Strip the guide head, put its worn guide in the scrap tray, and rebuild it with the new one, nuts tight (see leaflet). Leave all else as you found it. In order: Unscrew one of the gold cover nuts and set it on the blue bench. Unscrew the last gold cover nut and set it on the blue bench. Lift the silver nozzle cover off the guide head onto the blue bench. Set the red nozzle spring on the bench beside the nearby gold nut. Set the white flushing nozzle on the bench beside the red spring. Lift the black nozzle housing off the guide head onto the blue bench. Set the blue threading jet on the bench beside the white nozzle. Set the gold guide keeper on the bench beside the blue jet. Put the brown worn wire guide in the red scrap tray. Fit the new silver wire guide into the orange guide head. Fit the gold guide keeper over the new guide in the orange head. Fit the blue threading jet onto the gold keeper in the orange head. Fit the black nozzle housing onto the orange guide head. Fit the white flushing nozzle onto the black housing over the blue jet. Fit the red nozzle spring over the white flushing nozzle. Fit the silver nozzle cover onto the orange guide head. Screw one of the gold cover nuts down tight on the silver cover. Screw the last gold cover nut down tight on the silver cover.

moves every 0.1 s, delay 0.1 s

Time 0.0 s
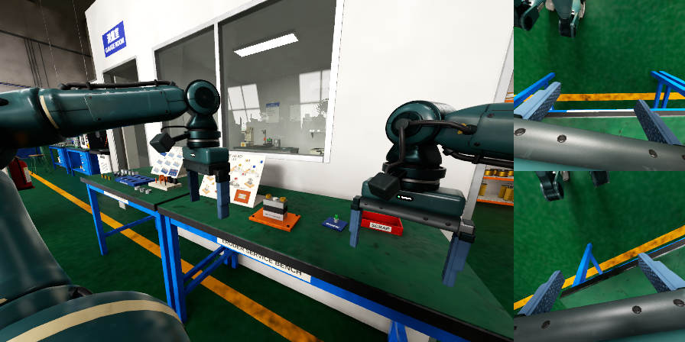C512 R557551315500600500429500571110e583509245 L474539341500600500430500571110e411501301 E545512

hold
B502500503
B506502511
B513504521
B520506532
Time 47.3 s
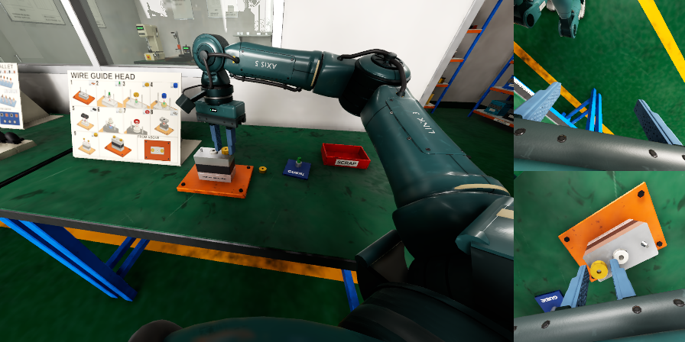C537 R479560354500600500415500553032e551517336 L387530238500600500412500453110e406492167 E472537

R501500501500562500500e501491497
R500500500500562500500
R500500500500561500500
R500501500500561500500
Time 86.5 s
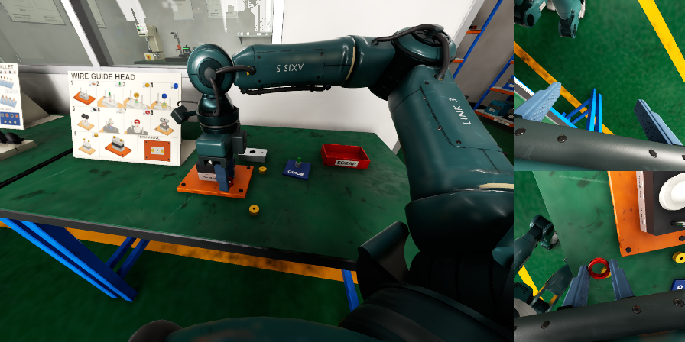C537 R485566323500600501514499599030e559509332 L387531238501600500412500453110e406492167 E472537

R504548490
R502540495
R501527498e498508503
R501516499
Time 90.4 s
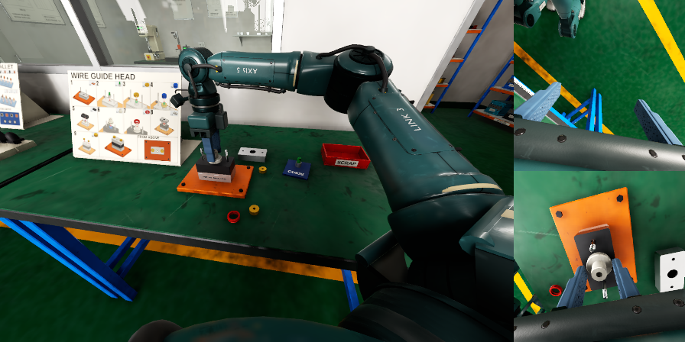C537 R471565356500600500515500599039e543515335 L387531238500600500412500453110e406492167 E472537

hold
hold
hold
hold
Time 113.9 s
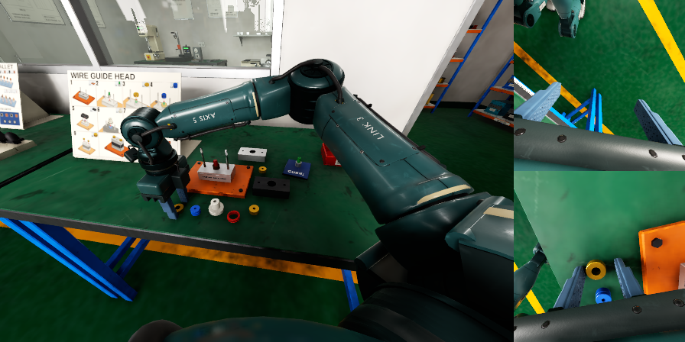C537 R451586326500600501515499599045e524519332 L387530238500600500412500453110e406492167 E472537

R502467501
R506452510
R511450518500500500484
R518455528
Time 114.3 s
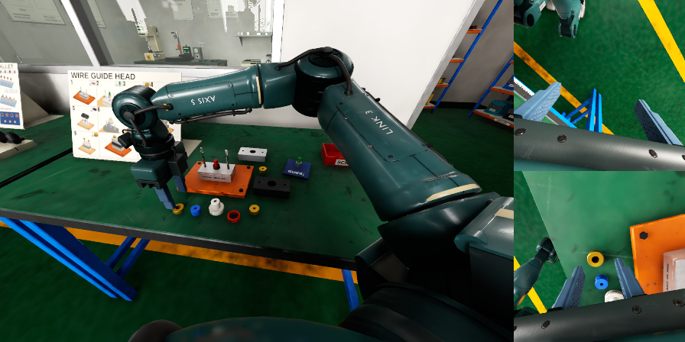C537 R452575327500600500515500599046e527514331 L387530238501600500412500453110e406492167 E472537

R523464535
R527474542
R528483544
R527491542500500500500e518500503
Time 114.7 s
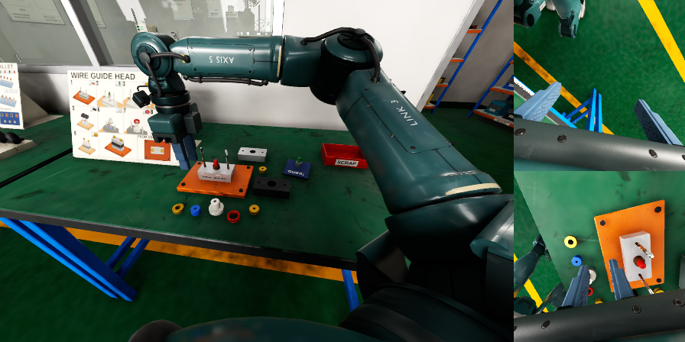C537 R461559341500600500515500599030e535510332 L387530238500600500412500453110e406492167 E472537

R523496535
R513498521
hold
hold
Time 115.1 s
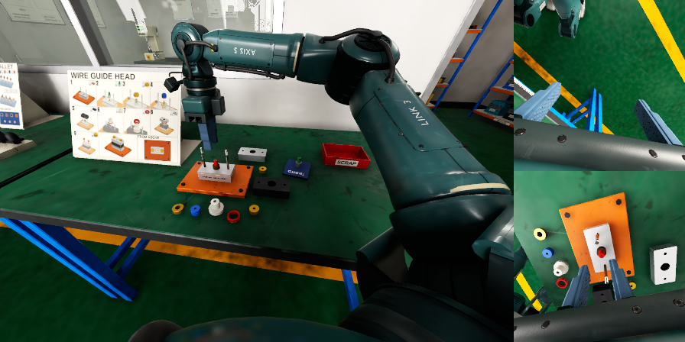C537 R470556355500600500515500599030e541510333 L387530238500600500412500453110e406492167 E472537

hold
R501513500
R501525500
R501532501
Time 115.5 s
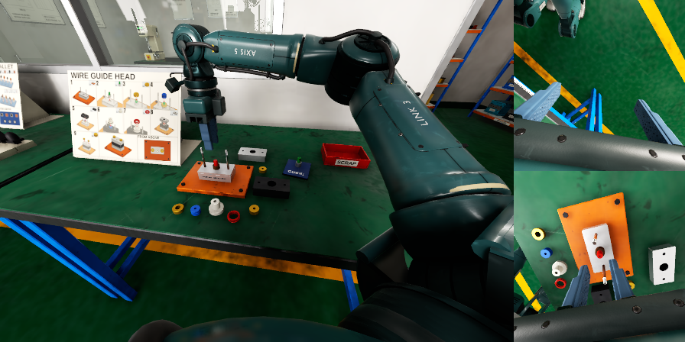C537 R470558356500600500515500599030e542511333 L387530238500600500412500453110e406492167 E472537

R501531500
R501525500
R500516500
R500507500
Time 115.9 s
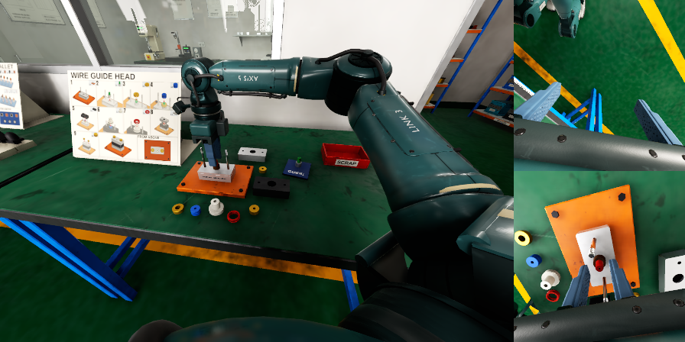C537 R471570356500600500515500599030e543516335 L387530238500600500412500453110e406492167 E472537

hold
hold
R500500500500500500470
hold
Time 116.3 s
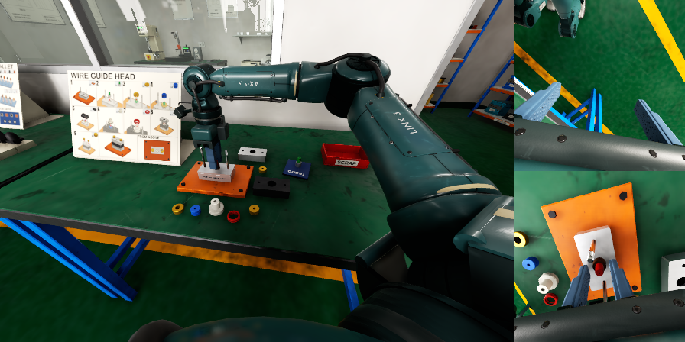C537 R471572356500600500515500599030e543517336 L387530238500600500412500453110e406492167 E472537

hold
hold
hold
hold
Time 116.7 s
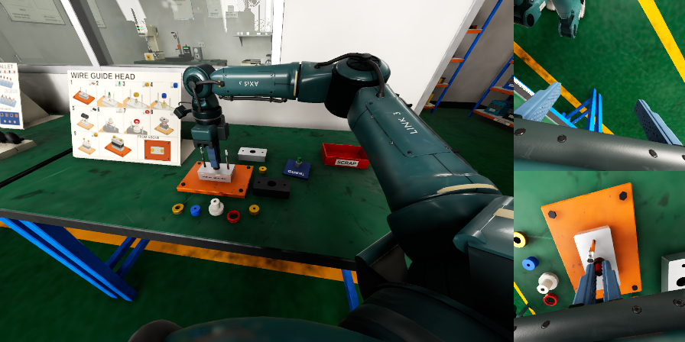C537 R471572356500600500515500599011e543517336 L387530238500600500412500453110e406492167 E472537

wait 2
R500494500
R500488500
R499489500
hold
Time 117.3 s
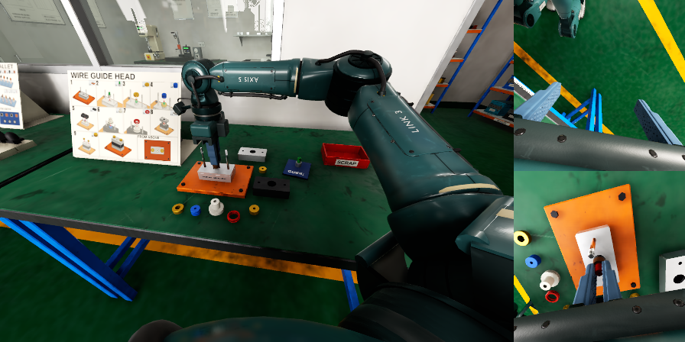C537 R471569356500600500515500599010e543516335 L387530238500600500412500453110e406492167 E472537

hold
hold
R500486500
R500472500
R500463500
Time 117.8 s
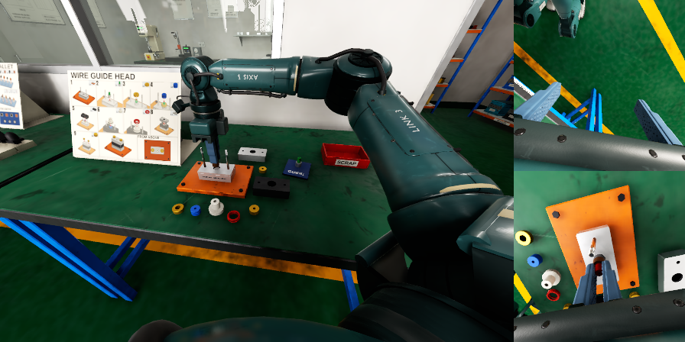C537 R471567356500600500515500599010e543515335 L387530238500600500412500453110e406492167 E472537

R502464501
R511470503
R523478505
R537487509e532494498
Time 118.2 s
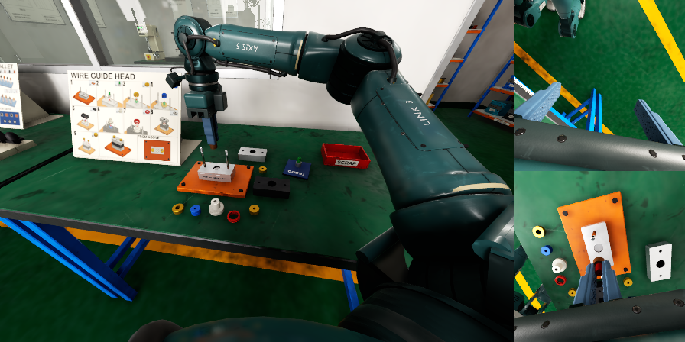C537 R472553356500600500515500599010e543510333 L387530238501600500412500453110e406492167 E472537

R548493512
R554497513
R555499514
R554500514
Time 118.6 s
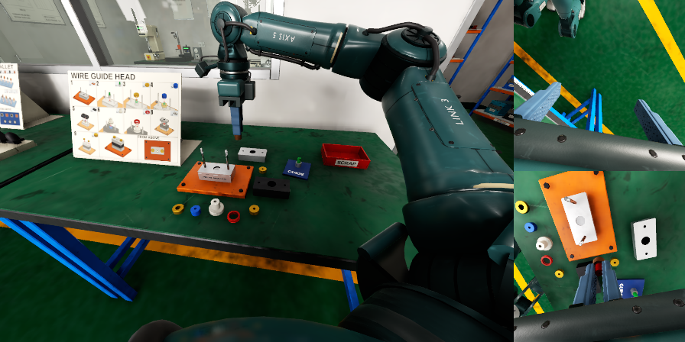C537 R491549361500600501515499599010e559510332 L387531238501600500412500453110e406492167 E472537

R554500513
R554500513
R554500514e535509489
R554500514e533509487
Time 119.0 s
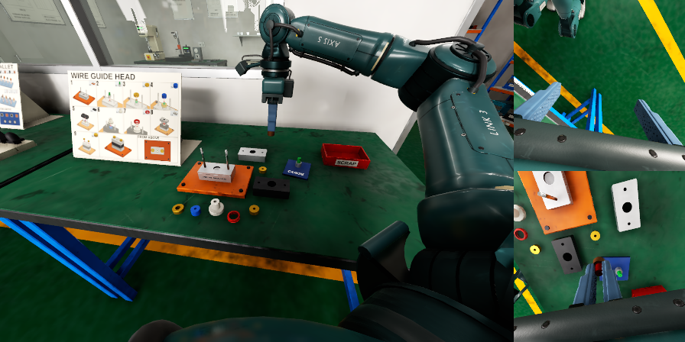C537 R514549366500600501515499599010e576514329 L387531238501600500412500453110e406492167 E472537

R555501513e531510487
R554502514
R554504514
R554506514
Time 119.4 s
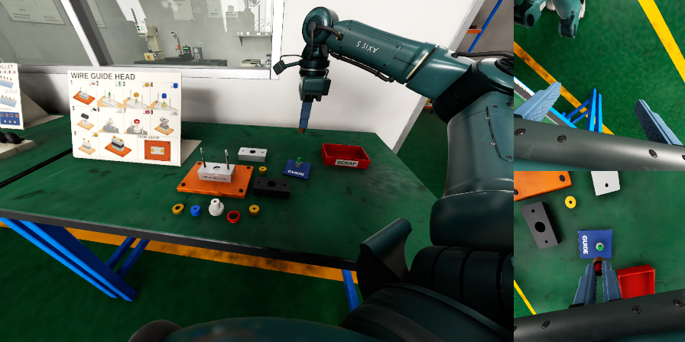C537 R537549372500600501515500599010e589519324 L387531238501600500412500453110e406492167 E472537

R554509513
R552512513
R551518513
R546525512
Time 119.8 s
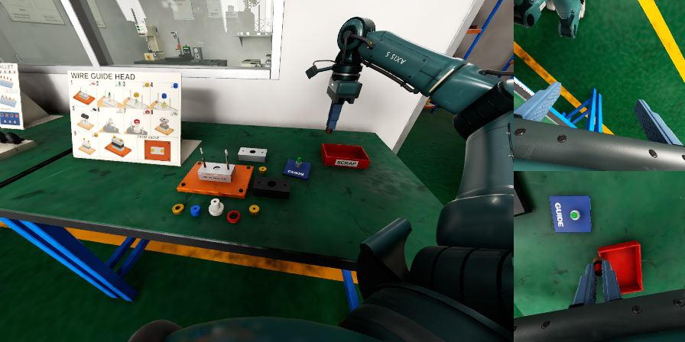C537 R560553378500600500515500599010e599525319 L387531238501600500412500453110e406492167 E472537

R539532510
R525533506
R513529503
R504517501
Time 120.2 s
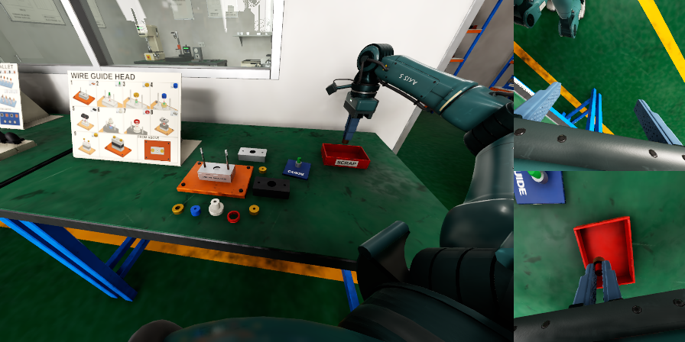C537 R576565382500600500515500599010e604531315 L387531238500600500412500453110e406492167 E472537

R501506500
hold
hold
R499510500
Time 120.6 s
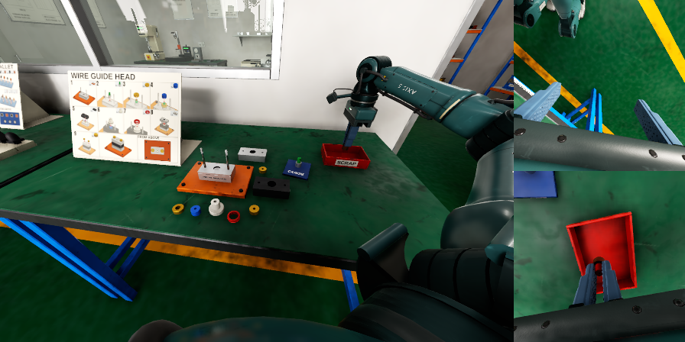C537 R577570382500600500515500599010e605533315 L387531238500600500412500453110e406492167 E472537

R500520500
R500524500
R500521500
R500515500
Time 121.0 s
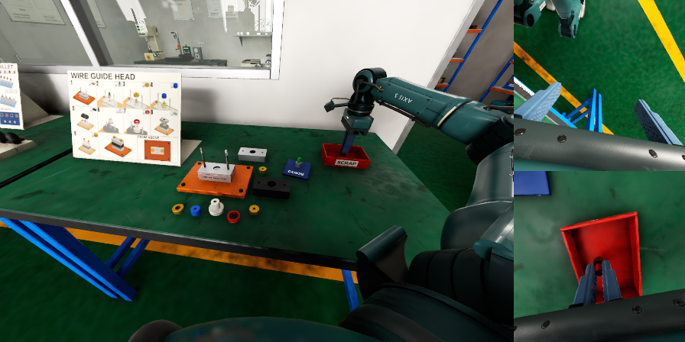C537 R577577382500600500515500599010e606535314 L387531238500600500412500453110e406492167 E472537

R500510499
R500505500
R500502500500499500520e500497499
hold
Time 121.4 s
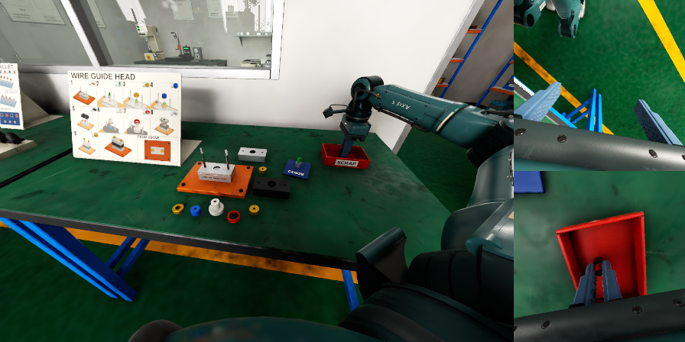C537 R577581382500600500515500599010e607536314 L387531238500600500412500453110e406492167 E472537

hold
hold
hold
hold
R500487500
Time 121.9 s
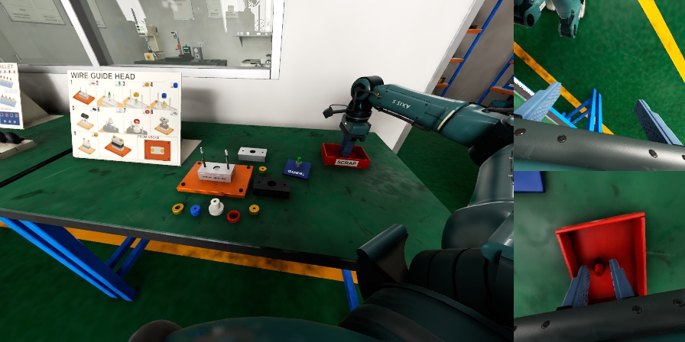C537 R577581382500600500514500599030e606535314 L387530238500600500412500453110e406492167 E472537

R498474500
R490470498
R480475494
R465484490
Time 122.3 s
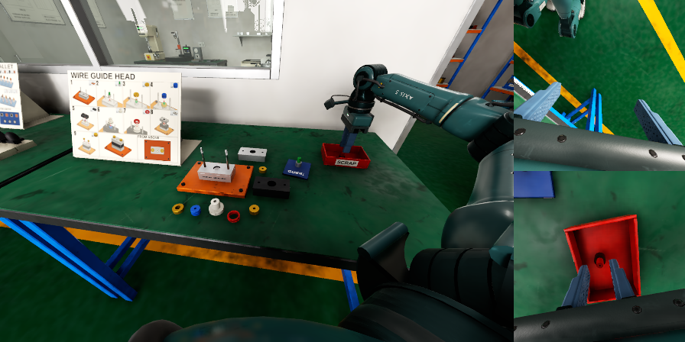C537 R575573382500600500514500599030e605533314 L387530238500600500412500453110e406492167 E472537

R454491487
R448498485
R447500485e485490512
R447503485e483487512
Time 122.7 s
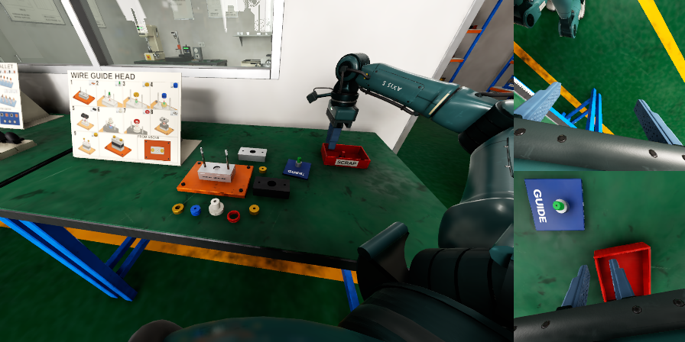C537 R561568378501600501514499599030e601530318 L387530238500600500412500453110e406492167 E472537

R451506486499500501500
R463511489
R476514493
R489510497
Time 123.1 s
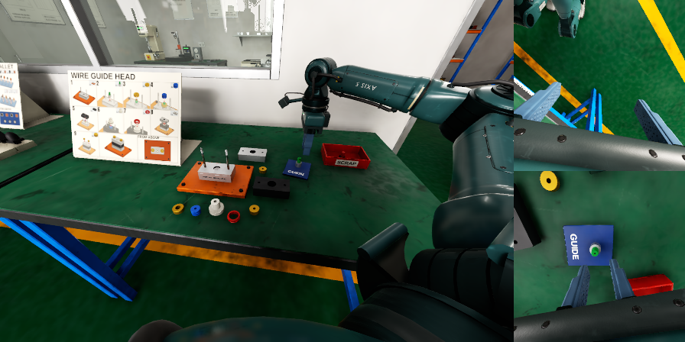C537 R538571371500600500514500599030e595526323 L387531238500600500412500453110e406492167 E472537

hold
R500500500
hold
R500501500
R501508501
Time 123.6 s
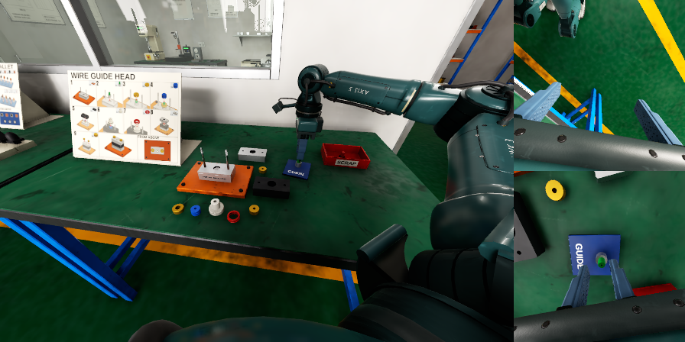C537 R535573371500600500514500599030e593526324 L387530238500600500412500453110e406492167 E472537

R502515502
R502516502
R501512501
hold
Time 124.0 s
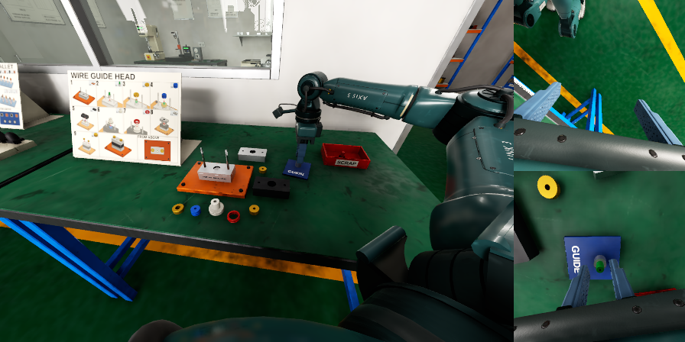C537 R535577371500600500514500599030e594528324 L387530238500600500412500453110e406492167 E472537

R500502500
hold
R501500500500501500470
hold
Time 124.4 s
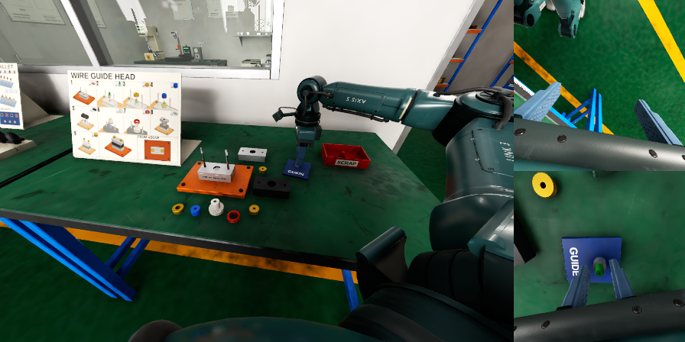C537 R536580371500600500514500599030e594529324 L387531238500600500412500453110e406492167 E472537

R500500500
hold
hold
hold
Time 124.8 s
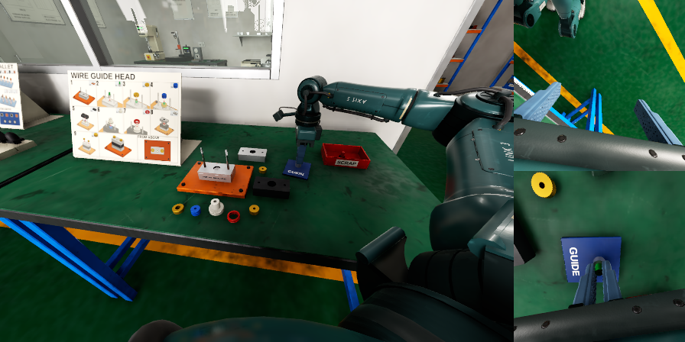C537 R536580371500600500515500599011e594529324 L387531238500600500412500453110e406492167 E472537

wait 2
R499484500
R496467500
R490455498
R485453496e485479504
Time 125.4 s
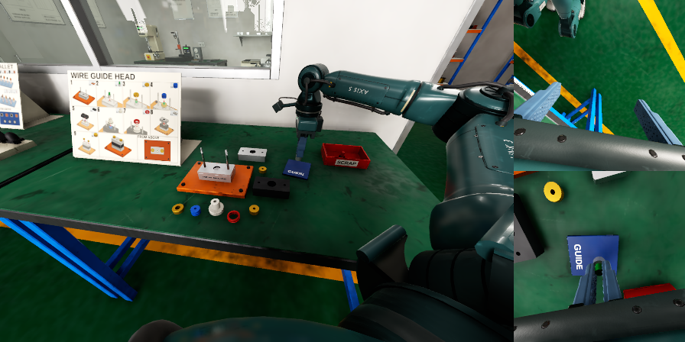C537 R535571371500600500515500599010e593527324 L387530238500600500412500453110e406492167 E472537

R476455495e479476506
R468460493e474477508
R460469491e470479509
R454477489e466481509
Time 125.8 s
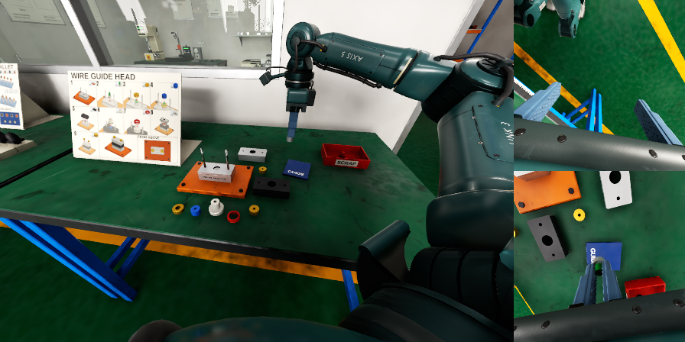C537 R524553368500600500515500599010e585518326 L387531238500600500412500453110e406492167 E472537

R451487488e464485509
R450493488e463488508
R449497488e462490507
R448499488e460491505
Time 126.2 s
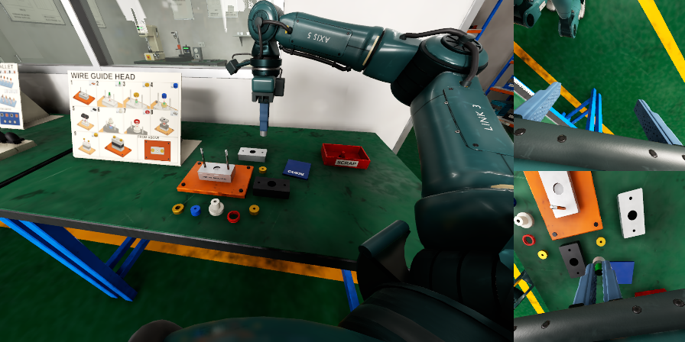C537 R503548363500600500515500599010e570511330 L387531238500600500412500453110e406492167 E472537

R448502488
R450505488501500500500
R454510489
R460517490
